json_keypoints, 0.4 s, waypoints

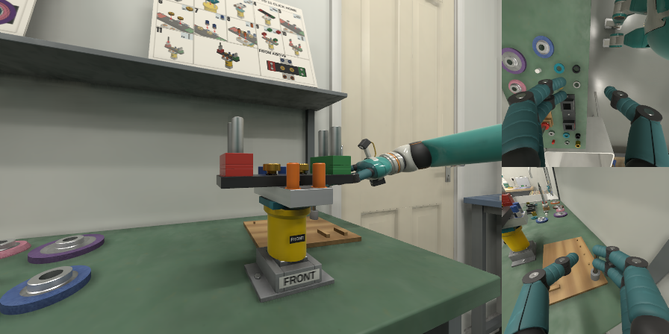R 556 -381 122, 37 88 -30, 92 -38 1, 20, tips 0 -19 145, 12 18 146, -12 18 147. L 317 207 236, 1 -1 -100, -100 3 -1, 56, tips 0 37 146, 12 -36 147, -12 -36 147. Base. Head -18 0. Camera 185 -28 162, 95 -31 0, -31 -95 0
{"right": {"points": [512.1, -486.2, 157.8, 537.8, -372.9, 121.8, 574.7, -388.1, 122.4], "thumb": [0.0, -18.8, 145.2], "index": [11.5, 18.4, 146.4], "middle": [-11.5, 18.0, 146.7]}, "left": {"points": [315.9, 208.4, 355.7, 279.0, 208.5, 235.3, 355.2, 206.1, 236.0], "thumb": [0.0, 37.2, 145.5], "index": [11.5, -36.1, 146.7], "middle": [-11.5, -36.1, 146.8]}, "base": [0.0, 0.0, 0.000], "head": [-0.315, 0.001]}

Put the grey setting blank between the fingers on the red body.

{"right": {"points": [510.1, -493.0, 123.0, 553.4, -381.2, 102.0, 588.0, -401.8, 102.0], "thumb": [0.0, -18.5, 145.0], "index": [11.5, 18.6, 146.1], "middle": [-11.5, 18.3, 145.9]}, "left": {"points": [316.0, 208.1, 355.4, 278.9, 208.3, 235.0, 355.2, 205.9, 235.7], "thumb": [0.0, 37.1, 145.6], "index": [11.5, -36.5, 146.8], "middle": [-11.5, -36.4, 146.8]}, "head": [-0.313, 0.001]}
